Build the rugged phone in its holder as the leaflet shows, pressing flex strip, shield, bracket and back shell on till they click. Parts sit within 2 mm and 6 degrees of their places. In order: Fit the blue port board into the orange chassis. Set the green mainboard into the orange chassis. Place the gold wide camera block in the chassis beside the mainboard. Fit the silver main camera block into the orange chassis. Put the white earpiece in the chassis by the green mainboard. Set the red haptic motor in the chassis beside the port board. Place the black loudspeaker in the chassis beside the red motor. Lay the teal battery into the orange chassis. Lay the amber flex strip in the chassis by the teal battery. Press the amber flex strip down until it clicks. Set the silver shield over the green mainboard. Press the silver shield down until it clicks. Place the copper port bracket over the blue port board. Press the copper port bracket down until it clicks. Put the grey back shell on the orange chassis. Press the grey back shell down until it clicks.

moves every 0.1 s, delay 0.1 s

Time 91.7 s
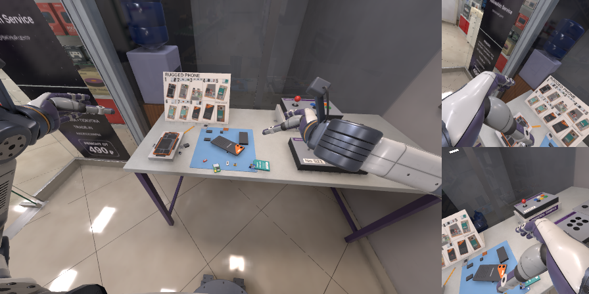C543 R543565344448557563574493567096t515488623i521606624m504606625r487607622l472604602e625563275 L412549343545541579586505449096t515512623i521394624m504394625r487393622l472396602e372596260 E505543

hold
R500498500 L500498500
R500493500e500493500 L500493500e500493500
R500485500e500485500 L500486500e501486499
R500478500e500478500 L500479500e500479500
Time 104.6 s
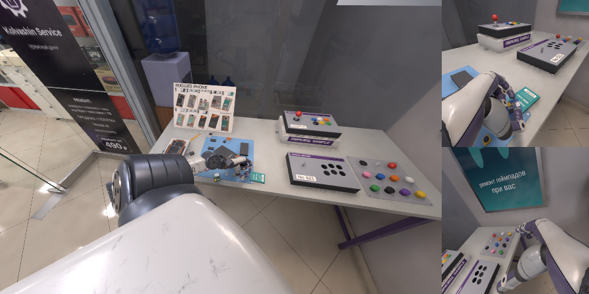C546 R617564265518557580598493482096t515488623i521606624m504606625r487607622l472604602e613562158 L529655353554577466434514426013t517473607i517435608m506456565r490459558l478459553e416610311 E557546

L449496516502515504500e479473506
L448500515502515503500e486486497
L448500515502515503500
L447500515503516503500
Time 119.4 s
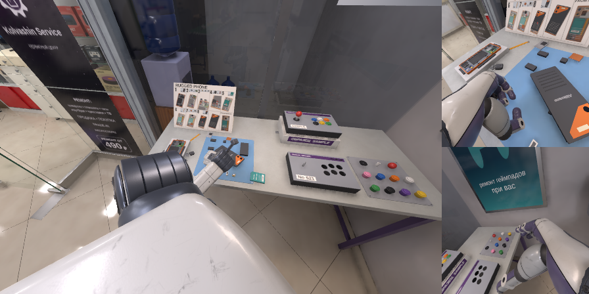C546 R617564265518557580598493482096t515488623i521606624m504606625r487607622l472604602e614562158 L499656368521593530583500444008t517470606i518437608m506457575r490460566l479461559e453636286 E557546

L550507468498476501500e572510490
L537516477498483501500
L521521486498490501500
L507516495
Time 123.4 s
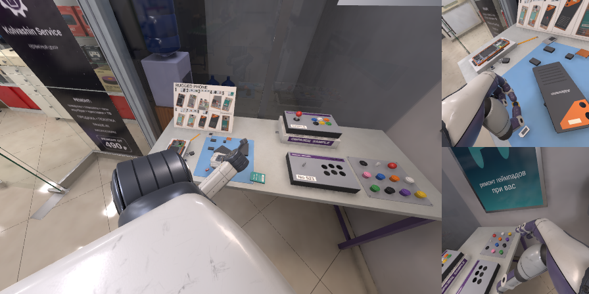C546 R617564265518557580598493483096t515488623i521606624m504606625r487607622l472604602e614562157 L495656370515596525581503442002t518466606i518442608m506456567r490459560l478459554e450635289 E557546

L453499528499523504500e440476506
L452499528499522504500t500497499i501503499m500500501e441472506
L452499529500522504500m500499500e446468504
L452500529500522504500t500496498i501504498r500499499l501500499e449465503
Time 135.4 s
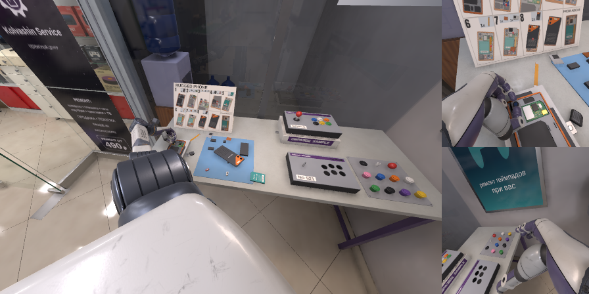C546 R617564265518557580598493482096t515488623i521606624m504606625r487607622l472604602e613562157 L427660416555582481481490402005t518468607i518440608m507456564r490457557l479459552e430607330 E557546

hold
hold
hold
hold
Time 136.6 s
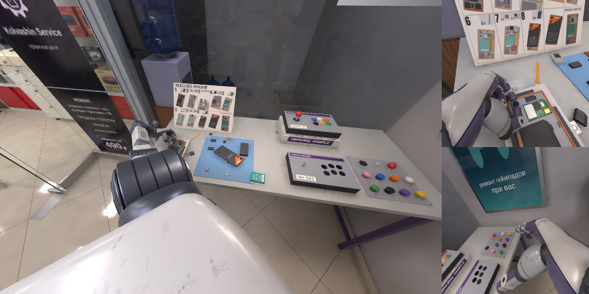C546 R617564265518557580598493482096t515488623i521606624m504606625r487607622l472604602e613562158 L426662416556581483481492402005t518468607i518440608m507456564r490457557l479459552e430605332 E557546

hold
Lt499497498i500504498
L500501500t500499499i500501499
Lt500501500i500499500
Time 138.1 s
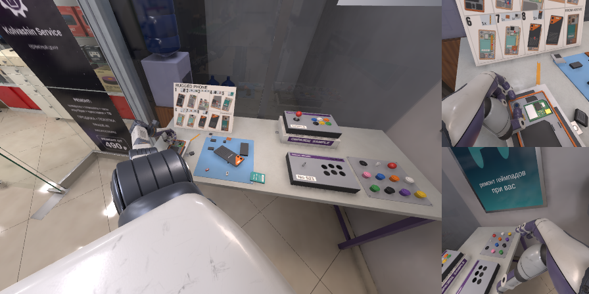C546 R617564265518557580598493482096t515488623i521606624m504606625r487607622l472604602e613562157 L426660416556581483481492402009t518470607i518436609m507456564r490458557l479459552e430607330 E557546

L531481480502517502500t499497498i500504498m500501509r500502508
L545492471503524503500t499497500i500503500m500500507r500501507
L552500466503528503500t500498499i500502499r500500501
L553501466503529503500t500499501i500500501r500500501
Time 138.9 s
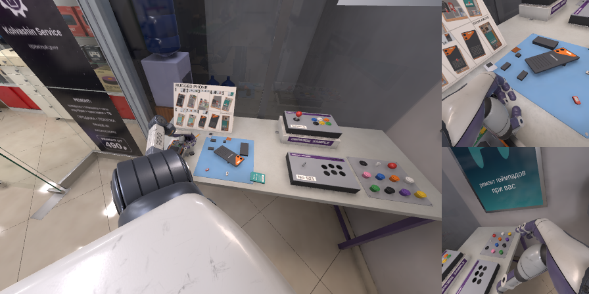C546 R617564265518557580598493482096t515488623i521606624m504606625r487607622l472604602e613562158 L461655392528588461425495435004t517467606i518439608m507456574r490460566l478461559e437621317 E557546

L552500466505528500500e507509492
L553501465505529500500e501504494
L552501465505528500500e498500498
L552501465505528499500e497497503
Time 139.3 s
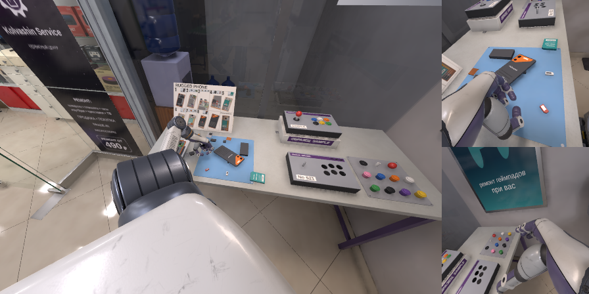C546 R617564265518557580598493482096t515488623i521606624m504606625r487607622l472604602e613562158 L482655378510591460405497470004t517467607i518439608m507456574r490460566l478461559e438623314 E557546

L552502464504528498500
L549506466504527498500
L536515476503519498500
L521523487502511498500
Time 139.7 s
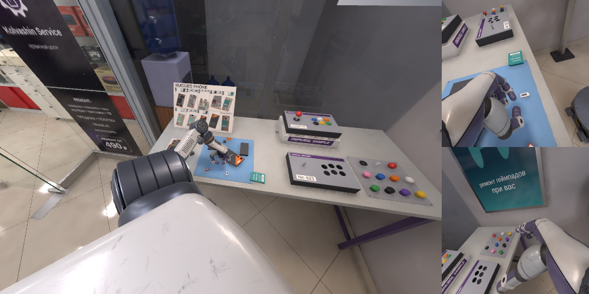C546 R617564265518557580598493482096t515488623i521606624m504606625r487607622l472604602e613562158 L502657363496594465400499508004t517467607i518439608m507456574r490460566l478461559e442624316 E557546

L507518495500504499500
L501508499
hold
hold
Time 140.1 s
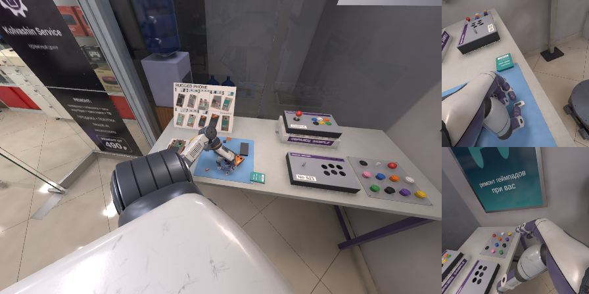C546 R617564265518557580598493482096t515488623i521606624m504606625r487607622l472604602e614562158 L505663361495594466401500514004t517467607i518439608m507456574r490460566l478461559e443625315 E557546

hold
L504506497
L506512495
L505515495
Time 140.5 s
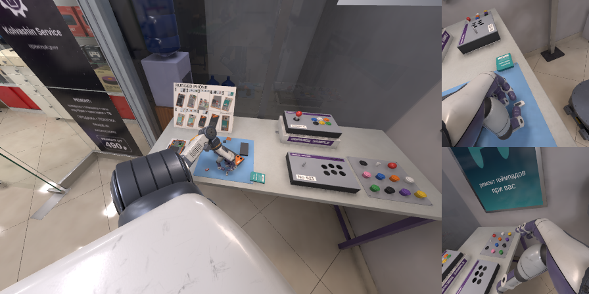C546 R617564265518557580598493482096t515488623i521606624m504606625r487607622l472604602e613562158 L506664361495594466401500514004t517467607i518439608m507456574r490460566l478461559e444626314 E557546

L503512498
L501508499
hold
hold
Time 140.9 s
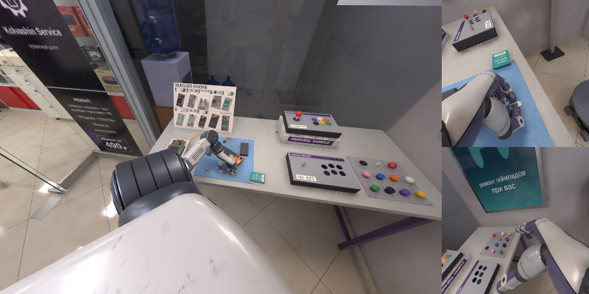C546 R617564265518557580598493482096t515488623i521606624m504606625r487607622l472604602e613562158 L507668360495594466401500514004t517467607i518439608m507456574r490460566l478461559e445626313 E557546

Lt500496500i500506500
hold
Li501506499
Lt500502499i500502499
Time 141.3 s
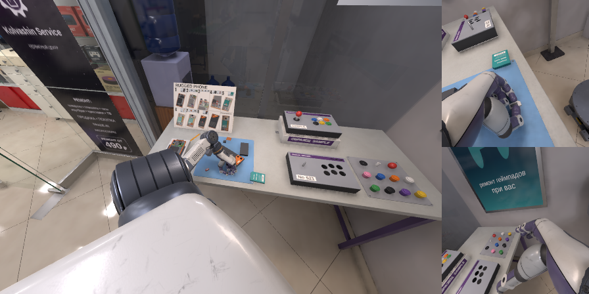C546 R617564265518557580598493482096t515488623i521606624m504606625r487607622l472604602e613562158 L507668360495594466401500514000t517465607i518443609m507456574r490460566l478461559e445626313 E557546

Lt501499498i501504497m500500499r500500498l500499499
Lt501497497i501504497m500500497r500500497l501500497
Ll501499497
Lm500500497r500500497
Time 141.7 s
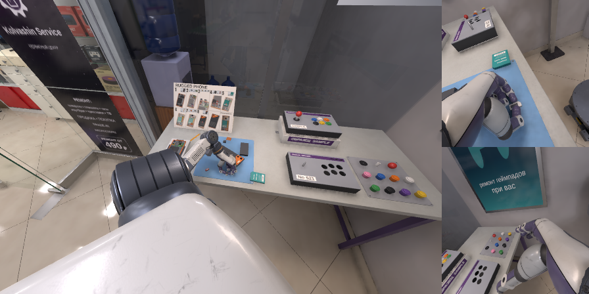C546 R617564265518557580598493482096t515488623i521606624m504606625r487607622l472604602e613562158 L507668360495594466401500514001t518466606i519444608m507456572r490460564l479461557e445626313 E557546

Lt500496498m500500497r500500497l500500498
Lt500497499i500503499m500500497l500500498
Li500502499m500500497r500499498l500499498
hold
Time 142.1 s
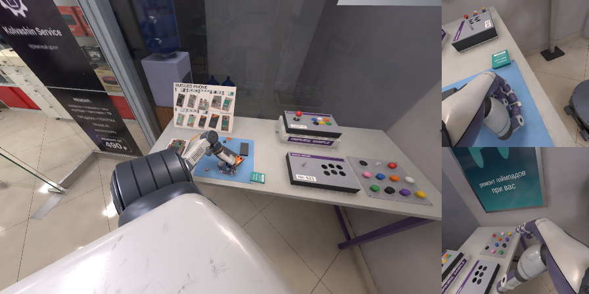C546 R617564265518557580598493482096t515488623i521606624m504606625r487607622l472604602e613562158 L507668360495594466401500514001t518466606i519444608m507456568r491460561l479460555e445626313 E557546

L500498500r499499499
L500493500
L500483500
L498474502500499500500
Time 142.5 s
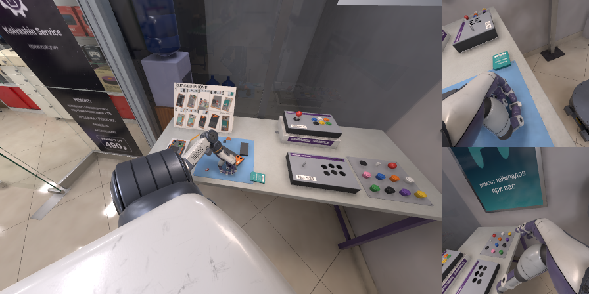C546 R617564265518557580598493482096t515488623i521606624m504606625r487607622l472604602e613562158 L507665359495594466401500514001t518465606i518444608m507456567r490459560l479459554e444626314 E557546

L487470511499492499500
L473473521497484498500
L462484529496477498500
L458494532496474498500
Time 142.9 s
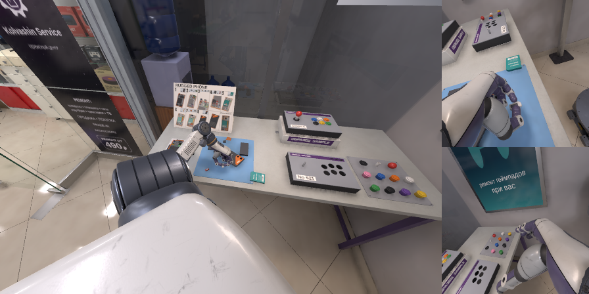C546 R617564265518557580598493482096t515488623i521606624m504606625r487607622l472604602e613562158 L498655367505593463400502494001t518465606i518444608m507456567r490459560l479459554e439624314 E557546

L456500534497473497500e491500491
L455500534498473497500i500503499m500500501
L456501533498473497500t500496499m499500500
L456500533498473497500i501504498m500500499r500499499
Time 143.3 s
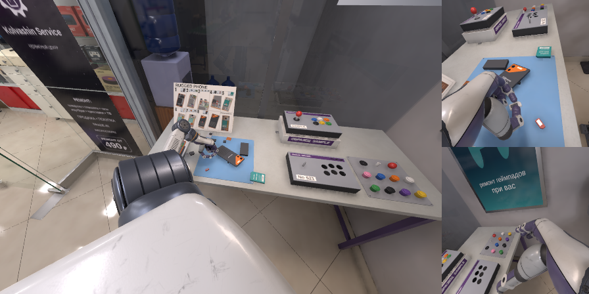C546 R617564265518557580598493482096t515488623i521606624m504606625r487607622l472604602e613562158 L480654381523591465411506456000t517465606i518444608m507456567r490459560l479459554e435623311 E557546

L456501532498473496500t501496498i501505498r500499498l500500499
L455501533499473496500m500499498
L456501532499473496500
L457500532500473496500t500495498l500499499
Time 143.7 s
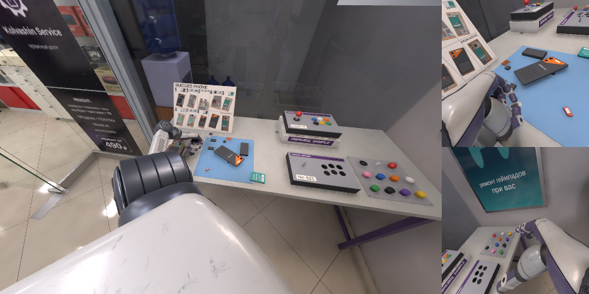C546 R617564265518557580598493482096t515488623i521606624m504606625r487607622l472604602e613562158 L462654395541588475435509425001t518466607i519444609m506455565r490458558l478459553e433622311 E557546

L457500531500474497500
L457500532501473497500
L458501532501473496500
L459503530501474496500
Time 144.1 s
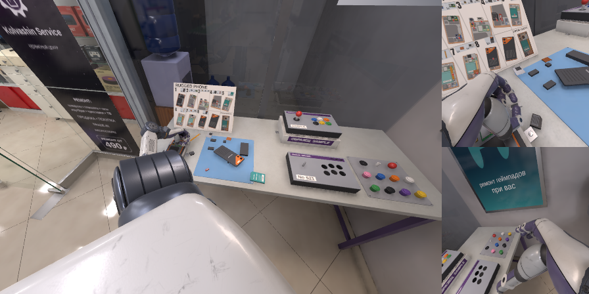C546 R617564265518557580598493482096t515488623i521606624m504606625r487607622l472604602e613562158 L445654409553585493468512406001t517465607i519444609m506455565r490458558l478458552e432621312 E557546

L469510523501480498500
L481517515501487499500
L492514508501493500500
L498506503
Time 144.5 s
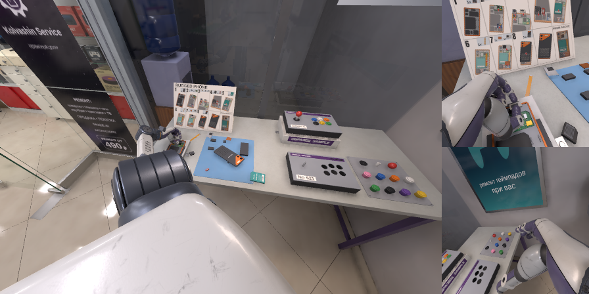C546 R617564265518557580598493482096t515488623i521606624m504606625r487607622l472604602e613562157 L436659416556583505489514402001t517465607i519444609m506455565r490458558l478458552e433620315 E557546

Lt501496498i501504498r500500499
Lt500497498i500503498m500501501r500500501l501501501
L500500500
Lm500501502l501501502
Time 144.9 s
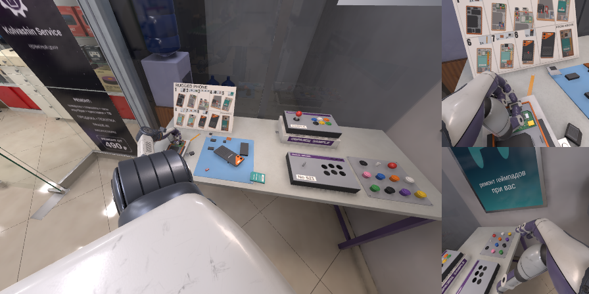C546 R617564265518557580598493482096t515488623i521606624m504606625r487607622l472604602e613562158 L436659416555583506489514402001t517466607i518444609m506456566r490458559l479459553e433620315 E557546

L500501500r500500501
L500504501501499501500
L500506501502498502500
L500506500
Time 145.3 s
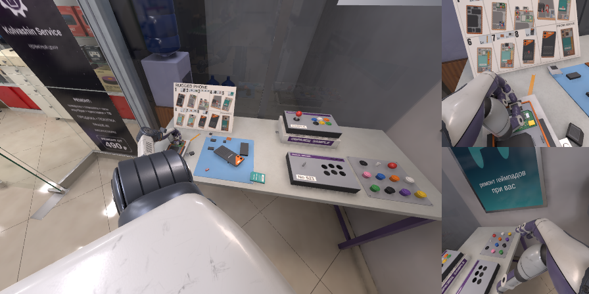C546 R617564265518557580598493482096t515488623i521606624m504606625r487607622l472604602e613562158 L435660417554584507490515402000t517466606i518444609m506456567r490458560l479460554e434621314 E557546

L500505500
hold
hold
L499500499
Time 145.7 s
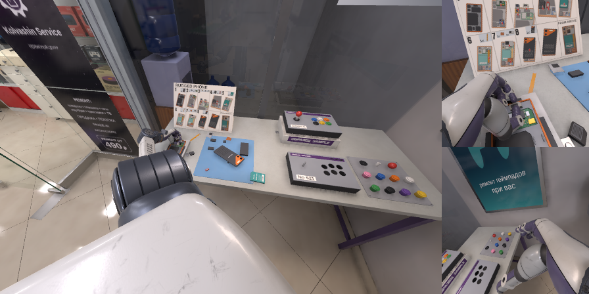C546 R617564265518557580598493482096t515488623i521606624m504606625r487607622l472604602e613562158 L435662417554584508491515402000t517466606i518444609m506456567r490458560l479460554e434621314 E557546

L498500499499500501500
L499501499495500504500
L500501501492501507500t501498499i501502499m500500501
L500501501494501505500t500499500i500501500
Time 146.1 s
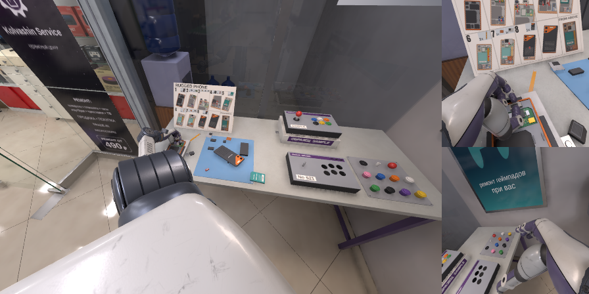C546 R617564265518557580598493482096t515488623i521606624m504606625r487607622l472604602e613562158 L435662416549587503490509401000t517465606i518444609m506456567r490458560l479460554e433620315 E557546

L500500501497501502500t500501500i500499500m500500499
Lt499504501i499497500m500500499
Lt500504500
Lt500501500i499496500m500500502r500500502l500500502
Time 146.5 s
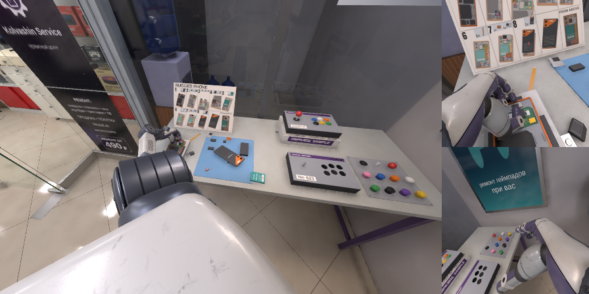C546 R617564265518557580598493482096t515488623i521606624m504606625r487607622l472604602e613562158 L435662416548588500489506401004t517468606i518441609m506457567r490458560l479460554e432619316 E557546

Lt500499500
Li500498499m500500502r500501503
Lm500500502l500500501
Lm500500502
Lm500500502l500501501
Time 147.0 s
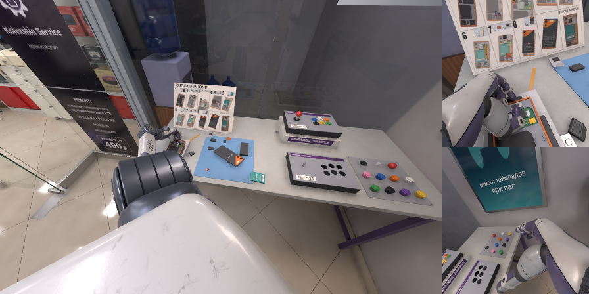C546 R617564265518557580598493482096t515488623i521606624m504606625r487607622l472604602e613562158 L435662416548588500489506401005t517467606i518439608m506457570r490459563l478460557e432619316 E557546

Lm500500502
L500498500
L501494499
L506487493500503501500i500501500m500500501r500500501l501500501
L513482486500507502500t500506500i499495500m500500502r500500502
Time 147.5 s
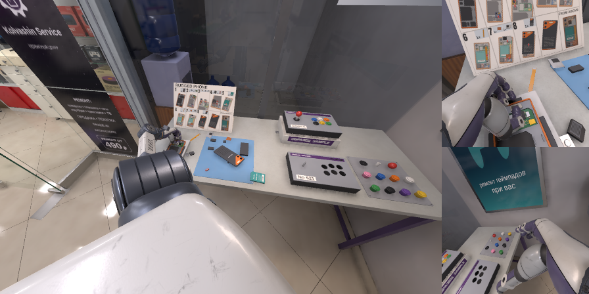C546 R617564265518557580598493482096t515488623i521606624m504606625r487607622l472604602e613562157 L436659415547588499487506401004t517467606i518439608m506457572r490459563l478461557e432619314 E557546

L523487475499513502500l501500502
L532495465499518503500
L536500460499521503500m500500501r500501501
L538500458500522503500
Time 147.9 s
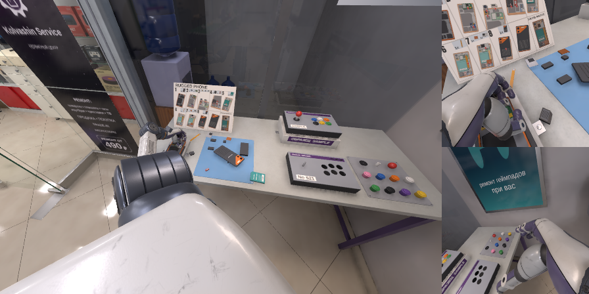C546 R617564265518557580598493482096t515488623i521606624m504606625r487607622l472604602e613562158 L448656402542590489465504407013t517473606i517434608m506457574r490459565l479461559e431623306 E557546

L537500459500521503500e503508480
L538501458500521503500
L538500458500522503500
L537501458500522503500
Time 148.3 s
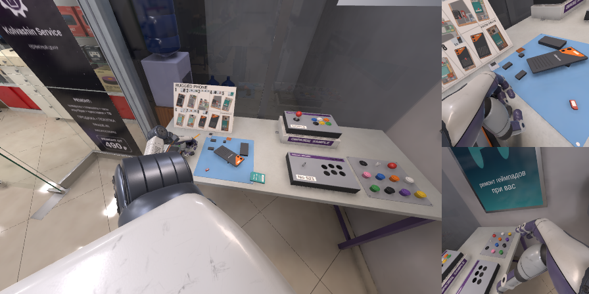C546 R617564265518557580598493482096t515488623i521606624m504606625r487607622l472604602e613562158 L463657384532592478438502421013t517473606i517433608m506457574r490460566l479461559e431626297 E557546

L537501459501521503500
L535504461501520503500
L527512471501515502500
L517519483500510501500
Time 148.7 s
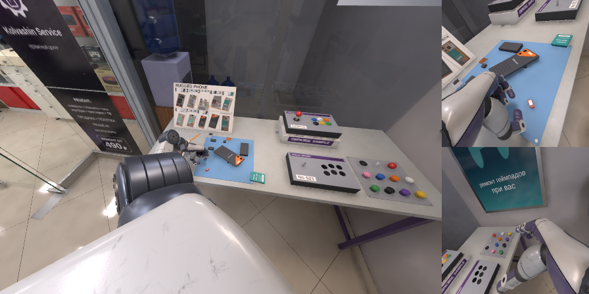C546 R617564265518557580598493482096t515488623i521606624m504606625r487607622l472604602e613562158 L476659369520594473419500441013t517473606i517433608m506457574r490460566l479461559e431627291 E557546

L507516492
L502507498
hold
hold
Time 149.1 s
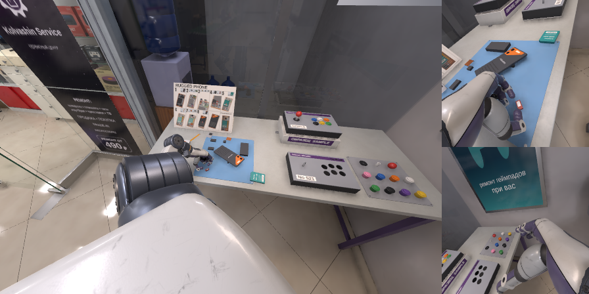C546 R617564265518557580598493482096t515488623i521606624m504606625r487607622l472604602e613562158 L478663366519594472417500444013t517473606i517433608m506457574r490460566l479461559e432628290 E557546

hold
L504506500
L507513500500501500500
L506515500
L504513500
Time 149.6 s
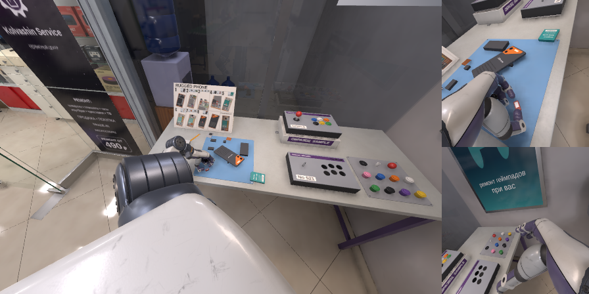C546 R617564265518557580598493482096t515488623i521606624m504606625r487607622l472604602e613562157 L480667366519594471417500445013t517473606i517433608m506457574r490460566l479461559e433628290 E557546

hold
L500503499
hold
Lt500495500i501505500
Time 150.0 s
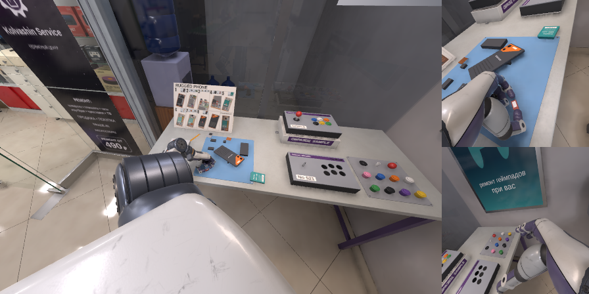C546 R617564265518557580598493482096t515488623i521606624m504606625r487607622l472604602e613562158 L480669366519594471417500445013t517473606i517433608m506457574r490460566l479461559e434629290 E557546

hold
Li501505500
Lt500499500i500503500
Lt500500499i500502499
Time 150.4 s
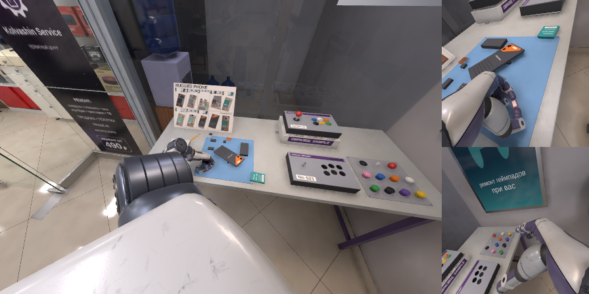C546 R617564265518557580598493482096t515488623i521606624m504606625r487607622l472604602e613562158 L480669366519594471417500445007t517470607i518437609m506457574r490460566l479461559e434629290 E557546

Lt500498498i500504498m500500497r500500497l500500497
hold
Lt501496498i501505498m500500497r500500497
Lm500500497r500500497l501500498
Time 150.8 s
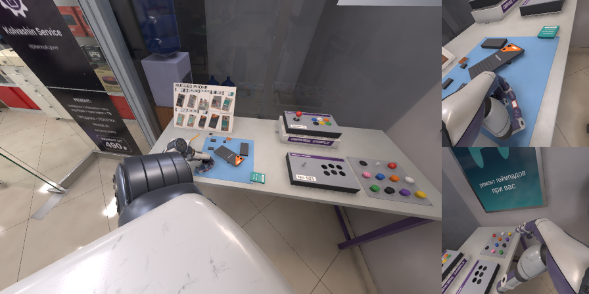C546 R617564265518557580598493482096t515488623i521606624m504606625r487607622l472604602e613562158 L480669366519594471417500445007t518470607i518438608m507457571r490460563l479461557e434629290 E557546

Lm500500497l501499498
Lt500497498m500500497r500500497l500499498
L500499500m500500497l500500498
L500496500
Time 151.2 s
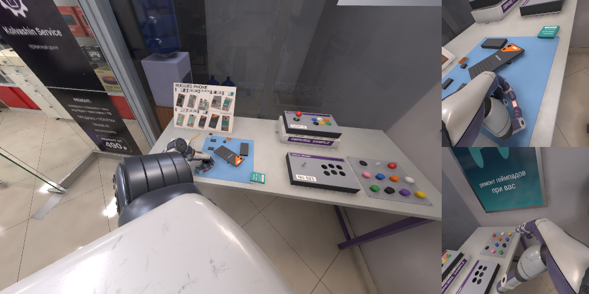C546 R617564265518557580598493482096t515488623i521606624m504606625r487607622l472604602e613562158 L480669366519594471417500445007t518470607i518438608m507457567r490460560l479460554e434629290 E557546

L500488501m500499498r500499498l500499498e501501501
L499476501500501500500
L493472503501510500500
L480477506503526500500t499497498m500499499r500498499
